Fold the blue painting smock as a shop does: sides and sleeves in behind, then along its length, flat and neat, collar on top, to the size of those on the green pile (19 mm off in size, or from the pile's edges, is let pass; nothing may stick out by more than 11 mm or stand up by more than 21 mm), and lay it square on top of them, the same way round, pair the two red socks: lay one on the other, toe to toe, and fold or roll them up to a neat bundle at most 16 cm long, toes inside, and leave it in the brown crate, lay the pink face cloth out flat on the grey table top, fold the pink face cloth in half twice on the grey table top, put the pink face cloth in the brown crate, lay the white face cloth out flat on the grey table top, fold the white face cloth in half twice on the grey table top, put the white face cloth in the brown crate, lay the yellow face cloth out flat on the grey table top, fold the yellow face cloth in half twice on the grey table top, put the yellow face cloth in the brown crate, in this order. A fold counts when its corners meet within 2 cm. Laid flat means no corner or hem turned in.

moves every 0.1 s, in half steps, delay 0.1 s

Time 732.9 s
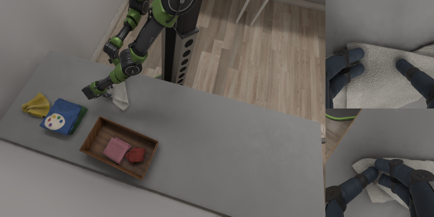C570 R420752413516594470545466417000t500490645i512502645m488503645e463672486 L400758376508598519532479592041t500530646i512472646m488472646e459657365

L494502499m500492502
hold
R502500500
Lm500491502
L502504500500502502500i500495501
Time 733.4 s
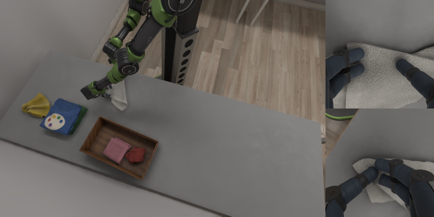C570 R420752412516594470545466417000t500490645i512502645m488503645e463672486 L399758376508598519532479592041t500530646i512472646m488472646e457656365

L502506500495502503500
L504506503489504506500
L506508503485506507500m500490502
L506508503482506509500
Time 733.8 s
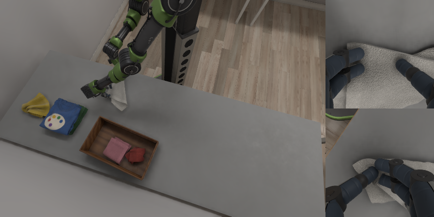C570 R420752412516594470545466418000t500490645i512502645m488503645e462672486 L399759376506599513535486593041t500530646i512471646m488472646e461659367

L506510503480506509500i500495501
L506510503483506507500m500489502
L504508501487504506500
L504508499
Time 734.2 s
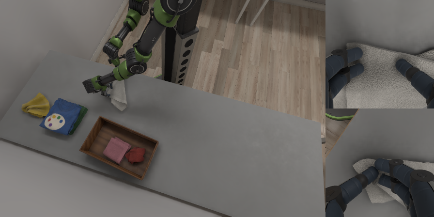C570 R420752412516594470545466418000t500490645i512502645m488503645e462672486 L400759376502600503538496593044t500530645i512469647m488470647e466662370

Lm500493500
Lt500497499i500502499m500502499
Lt500494499i500506499m500508498
Lt500489498i500510498m500512498
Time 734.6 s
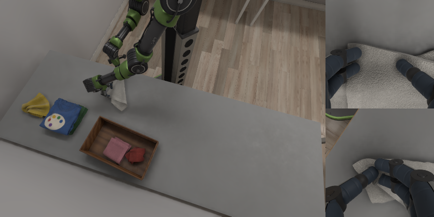C570 R420752412516594470545466418000t500490645i512502645m488503645e462672486 L400759376501600502538498592045t500530645i512469647m488467647e467663371

L506506501t500481494i500515496m500517496
L506506503t500473490i500519494m500520494
L505504507t500476491i500517495m500518495
L505500509t500484494i500513496m500514496
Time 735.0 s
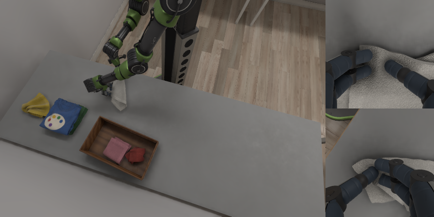C570 R420752413516594470545466417000t500490645i512502645m488503645e463672486 L400760377501600502538498592002t500507637i512488642m488488642e468663371

L507498509t500491498i500510498m500510498
L505498507t500491498i500510498m500510498
L505500507t500490497i500511497m500511497
L505500507t500489496i500512496m500512496
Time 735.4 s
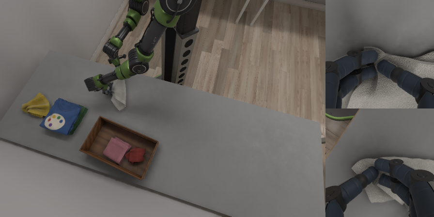C570 R420752413516594470545466417000t500490645i512502645m488503645e463672486 L401760378501600501538498592000t500505639i512489643m488490643e469664371

L505500507t500488495i500513495m500513495
L507500509
L507500509t500487494i500514495
L507500509i500514494m500514494
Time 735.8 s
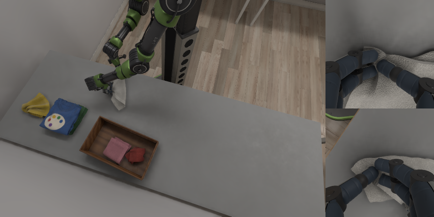C570 R420752413516594470545466417000t500490645i512502645m488503645e463672486 L401760379501600501538498592000t500505640i512490644m488490644e470664372

L505500507
L505500507t500486493i500515494
L505500507m500515494
L505500509
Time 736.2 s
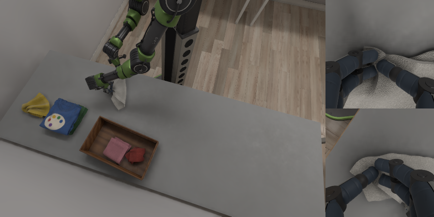C570 R420752413516594470545466417000t500490645i512502645m488503645e463672486 L402760380501600501538498592000t500505640i512490644m488490644e471664373

hold
Li500515493
Lt500485492m500515493
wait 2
R500496500 L502496500
R500492502500498500500 L502488500498500502500
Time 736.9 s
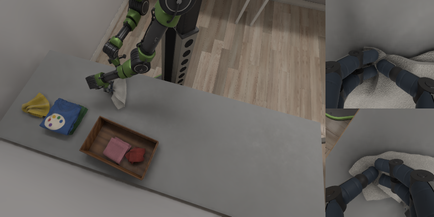C570 R420752413516594470545466417000t500490645i512502645m488503645e462672486 L402760381501600501538498592000t500505641i512490645m488491645e471665373

R500490502 L502484500
R500488502500498500500 L502482500496500501500i500516493
R498488502500498500500 L500482500496500501500
R498490502500496500500 L500482500496500501500
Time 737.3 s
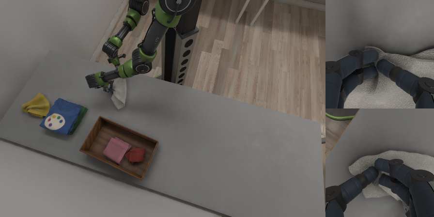C570 R419751413517594470546466418000t500490645i512502645m488503645e463672486 L402758381500600500538500592000t500505641i512490645m488491645e473666373

R497490504 L500482500496500501500
R497490504 L500480500495500503500
R497484504500496500500 L494476497493502503500
R495480505498494498500 L489470492491502505500
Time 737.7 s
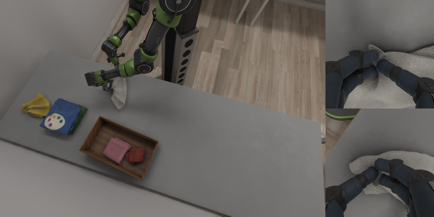C570 R418749413517594470547466419000t500490645i512502645m488503645e463672486 L402755381499600497538503592000t500505641i512490645m488491645e476667374

R495478507498492498500 L485466491489502506500
R493478507498492498500 L484464489487502506500
R493476507498494500500 L484464489487504506500
R493476507498494500500 L484464489487504506500
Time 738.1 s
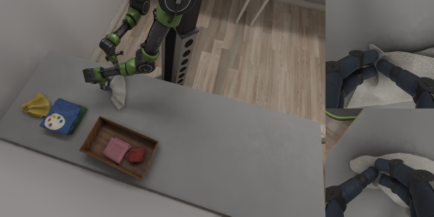C570 R417745414520593470550464421000t500490645i512502645m488503645e464672486 L399749380496600491539510592000t500505641i512490645m488491645e477667375

R492476509498494500500 L486466489487502506500
R494478509498492500500 L486466489487502506500
L489476492
R501494504
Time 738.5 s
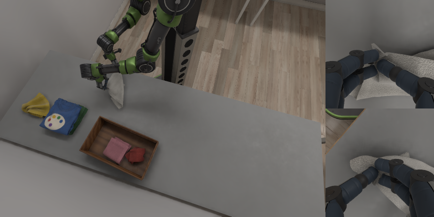C570 R415741415521593469553463424000t500490645i512502645m488503645e465672487 L396743378492598483540518590000t500505641i512491645m488491645e478668376

hold
hold
R504492501498498502500 L505490497493498503500
R502484498493496503500 L509480497489494504500
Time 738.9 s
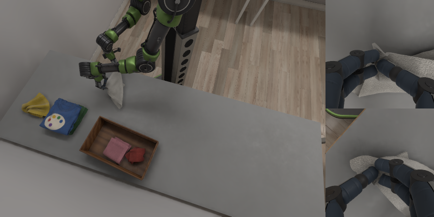C570 R415740415521593469554462425000t500490645i512502645m488503645e465671487 L395741377492598481540521589000t500505641i512491645m488491645e478668376

R502478498491496507500 L513474498486492508500
R503476496490496508500 L513472498486492508500
R503476496490496508500 L514472498486494508500
R501474494488496508500 L513470498486494508500
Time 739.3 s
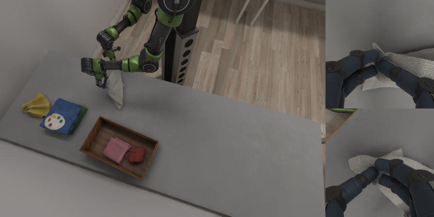C570 R415736414518591464558460429000t500490645i512502645m488503645e468671490 L397736377489595473535530589000t500505641i512491645m488491645e483669377

R501468492488496510500 L517466495486492508500
R505462493486496512500 L520458489488492510500m500515493
R510456492486496512500 L525456486488492510500
R512454492486496512500 L525454484488494510500
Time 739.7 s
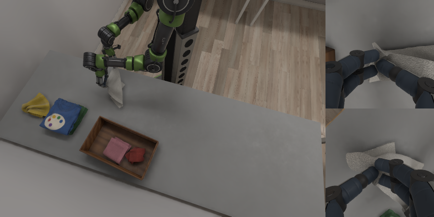C570 R415731413514590458562459433000t500490645i512502645m488503645e469670493 L400730375485593466530537588000t500505641i512491645m488491645e488671378

R512452492485496514500 L525454484486494510500
R509456493485496514500 L523456486488494510500
R507470495488498508500 L516470491
L509486495
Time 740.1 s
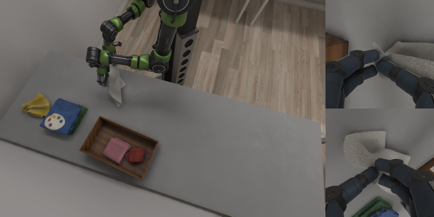C570 R416723411508586450567458438000t500490645i512502645m488503645e472668498 L404722373481589458524545586000t500505640i512491645m488491645e495672378

hold
L502498498498500500500
hold
R502498500 L502498500
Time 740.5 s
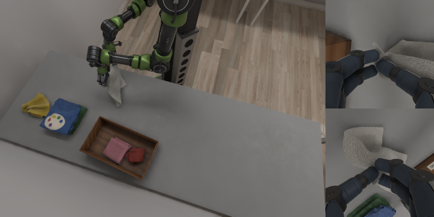C570 R416722411508586449567457439000t500490645i512502645m488503645e473667500 L404721372481588457524546585000t500505640i512491645m488491645e497672378

hold
hold
R504498501
R504498499
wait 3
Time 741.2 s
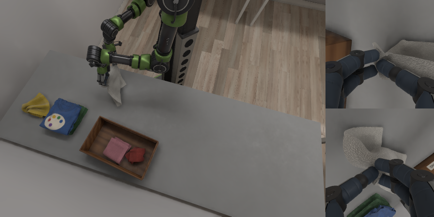C570 R417721411508586449567457439000t500490645i512502645m488503645e473667500 L404721372481588457524546585000t500505640i512491645m488491645e497672378

R502498500
R502490500e500492500 L502490500e500492500
R502474500e500476500 L502474500e500476500
R502456500e500460500 L502456500e500460500
R504442501e500452500 L502442500e500452500
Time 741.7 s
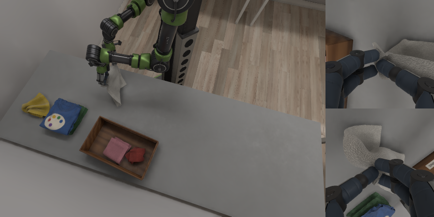C570 R417719411508586449567457439000t500490645i512502645m488503645e473666500 L404719372481588457524546585000t500505640i512491645m488491645e496671378

R504440501e500450500 L504440501e500450500
R504444503e500450500 L502444500e500450500
R502452500e500450500 L502452500e500450500
R502466500e500454500 L502466500e500454500
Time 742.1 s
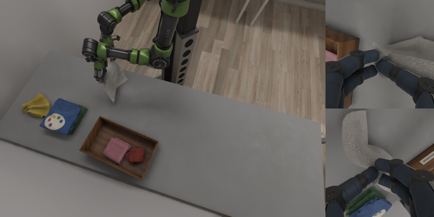C570 R417708411508586449567458439000t500490645i512502645m488503645e473657500 L404708372481588457524546585000t500505640i512491645m488491645e496662378

hold
hold
hold
hold
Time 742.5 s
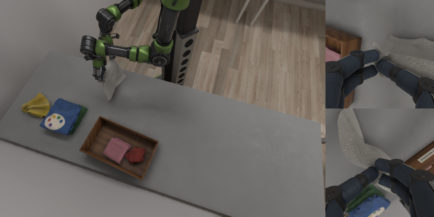C570 R417706411508586449567457439000t500490645i512502645m488503645e473651500 L404706372481588457524546585000t500505640i512491645m488491645e497656378

hold
hold
hold
hold
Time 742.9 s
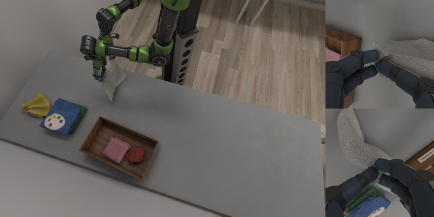C570 R417706411508586449567457439000t500490645i512502645m488503645e473651500 L404706372481588457524546585000t500505640i512491645m488491645e497656378

R502498500
hold
hold
hold
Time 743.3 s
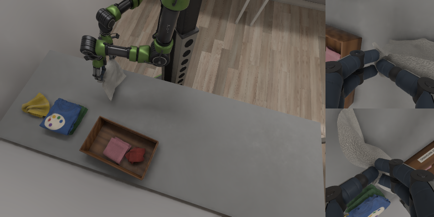C570 R417705411508586449567457439000t500490645i512502645m488503645e473652500 L404705372481588457524546585000t500505640i512491645m488491645e497656378

L500500500
R493502503 L492502501502500500500
R483508505502502502500 L483506503502500502500
R474510508 L477510504502500502500
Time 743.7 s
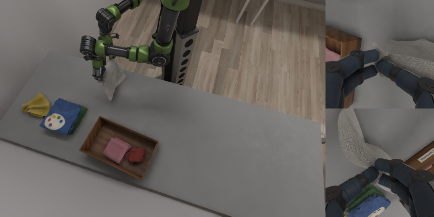C570 R416706411508586449567458439000t500490645i512502645m488503645e473652499 L403706372481589458524546586000t500505640i512491645m488491645e496656378

R474512508501504504500 L475512506502500502500
R474512508 L475512506504500503500
R474512508501504504500 L477510506
R475510506 L477510506504500503500
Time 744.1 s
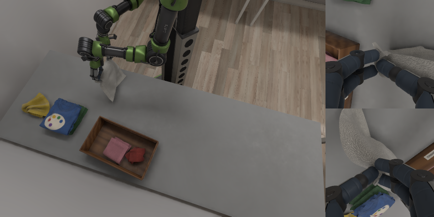C570 R411708412505586450566459437000t500490645i512502645m488503645e473652497 L398708373480589459523545586000t500505640i512491645m488491645e492656378

R475512506502504502500 L477512506
R472518507504504503500 L473518505504502503500
R470524507 L469524505504502501500
R470530507504502501500 L471530505504500499500
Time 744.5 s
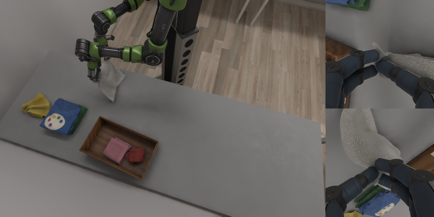C570 R405711413503587451566461435000t500490645i512502645m488503645e473653494 L393711374479589461523544587000t500505640i512491645m488491645e488655378

R468532507504502499500 L468530507505500497500
R468532509506504499500 L470532507505500497500
R470532509506504499500 L468530507506500499500
R470530507 L470532507506500499500
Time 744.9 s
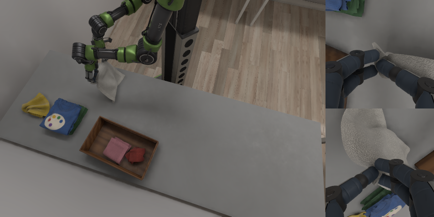C570 R399717414503588453564462433000t500490645i512502645m488503645e471654489 L387717376481591463524541588000t500505640i512491645m488491645e481653378

R470530507504504499500 L470532507506500499500
R468530507504504499500 L470530507504500499500
R470530507506504499500 L471528505504500499500
R481520505 L481518503
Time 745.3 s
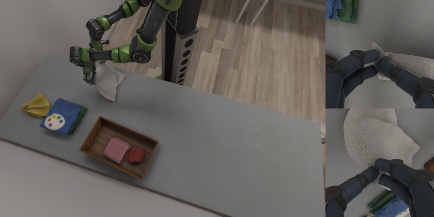C570 R393723416503589455562463431000t500490645i512502645m488503645e468655485 L382723377482592466524538589000t500505641i512491645m488491645e474650378

L492508501t500485492
hold
hold
hold
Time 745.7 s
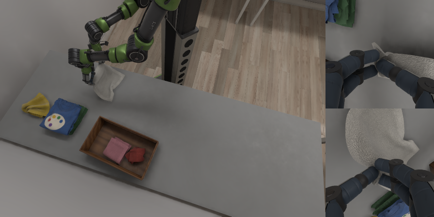C570 R391725416503590456562464430000t500490645i512502645m488503645e467656483 L379725377482593467524537590000t500505641i512491645m488491645e470648378

hold
hold
hold
R504498499 L504500499 B501499500
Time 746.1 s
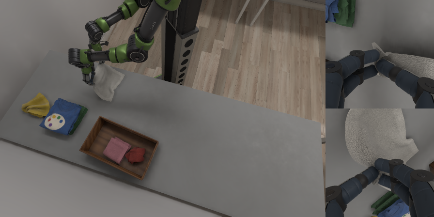C570 R391725416503590457562464430000t500490645i512502645m488503645e467656483 L380725377482593467524537590000t500505641i512491645m488491645e470648378

R508498499 L508498499 B502498500
R511500498 L511498498 B503497500
R511500498 L511498498 B503497500
R513500496 L513500496 B503496500
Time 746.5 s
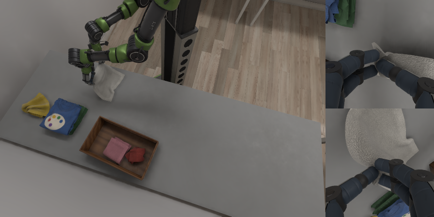C570 R391725416503590457562464430000t500490645i512502645m488503645e466656484 L379725377482593467524537590000t500504641i512491645m488491645e470649378

R515498496 L517500495 B504496500
R519498497 L519500495 B505495500
R519498495 L519498495 B505495500
R521498494 L519498493 B505494500
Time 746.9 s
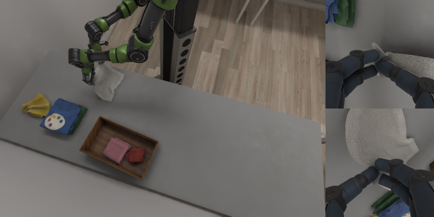C570 R391725416503590457562464430000t500490645i512502645m488503645e463656486 L379725377482593467524537590000t500504641i512491645m488491645e470650379

R523498494 L521498494 B506493500
R525498494 L525500494 B507492500
R525500494 L525500494 B507492500
R526500492 L528500493500500498500 B507492500
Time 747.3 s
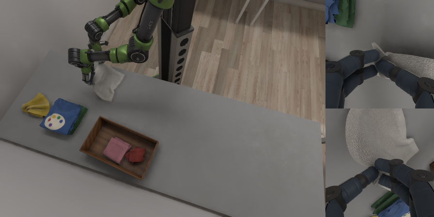C570 R391725416502590457562465430000t500490645i512502645m488503645e461655489 L379725377482593467524537590000t500504641i512491645m488491645e470651380

R530500493 L528498491 B508492500
R532498491 L532498491 B509491500
R532498491 L532500489 B509490500
R532498489 L532500489 B509490500
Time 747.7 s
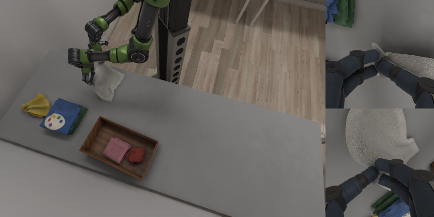C570 R391725416502590457562465430000t500490645i512502645m488503645e456655493 L379725377482593467525536590000t500504641i512491645m488491645e470653381

R534498492 L534500490 B509490500
R536500490 L534498490 B510490501
R538500490 L538498490 B510489501
R538500490 L537498488 B511488500
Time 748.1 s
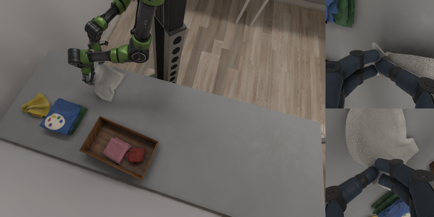C570 R391725416502590457562465430000t500490645i512502645m488503645e450654497 L379725377482593467524536590000t500504641i512491645m488491645e470655382

R538498490 L539500488 B511488500
R538498490 L538500490 B511488500
R539498488 L541500489 B511488500
R541500489 L541498489 B511488500
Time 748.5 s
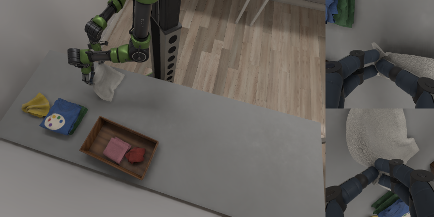C570 R391725416502590457562465430000t500490645i512502645m488503645e442654502 L379725377482593467524536590000t500504641i512491645m488491645e470656384

R543500487 L541498487 B511488500
R543500487 L543500487 B512488500
R542498489 L543500487 B512487500
R541498489 L541500489 B512487500
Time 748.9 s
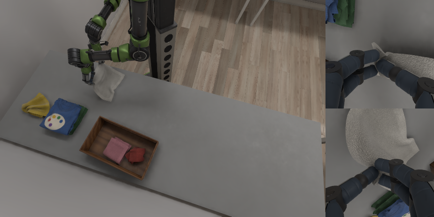C570 R391725416502590457562465430000t500490645i512502645m488503645e433654507 L379725377482593467524536590000t500504641i512491645m488491645e470657386

R541498489 L541500489 B511487500
R542500489 L541498489 B511488500
R542500489 L543498487 B512488501
R544498489 L543498487 B512487501
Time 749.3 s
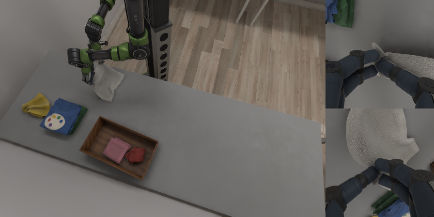C570 R391725416502590457562465430000t500490645i512502645m488503645e422653510 L379725378482593467524536590000t500504641i512491645m488491645e470657389

R541498487 L541500487 B511487500
R541498489 L541500489 B511488500
R541500489 L540498491 B512488500
R541500489 L541500489 B511488500
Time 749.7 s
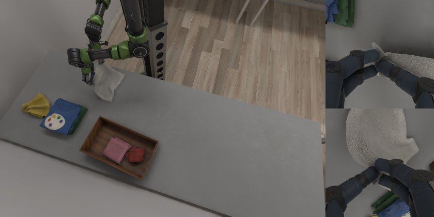C570 R391725416502590456562465430000t500490645i512502645m488503645e412654512 L379725377482593467524536590000t500504641i512491645m488491645e470657392

R539500488 L539500488 B511488500
R538498490 L539500488 B511489500
R538498490 L538498490 B510489500
R536500490 L536500490 B509489500
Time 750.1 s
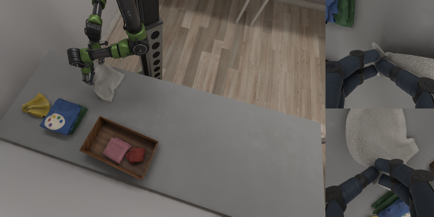C570 R391725416502590457562465430000t500490645i512502645m488503645e400654513 L379725377482593467524536590000t500505641i512491645m488491645e469656397

R536500490 L534498492 B510489500
R534500492 L534500492 B510490500
R532498491 L532500491 B509491500
R530498491 L532500491 B508491500
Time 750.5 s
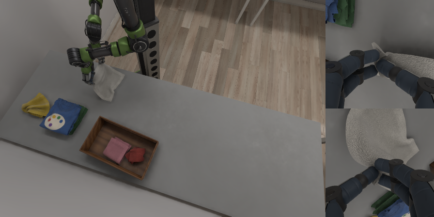C570 R391725416502590457562465430000t500490645i512502645m488503645e393655513 L379725378482593467524536590000t500504641i512491645m488491645e468656399

R530498491 L530498491 B508491501
R530500493 L530498493 B508491501
R527500495 L526500492 B507492500
R525500496 L523500494 B507493500
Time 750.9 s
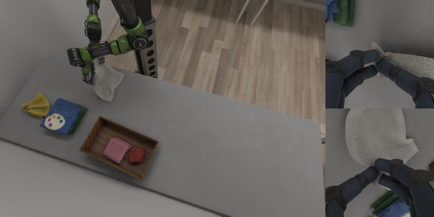C570 R391725416503590456562465430000t500490645i512502645m488503645e387655512 L380725377482593467524536590000t500504641i512491645m488491645e467655403

R523500494 L523500494 B506493500
R521500494 L521498494 B506494500
R519498493 L519498493 B505495500
R517498495 L519500495 B505495500
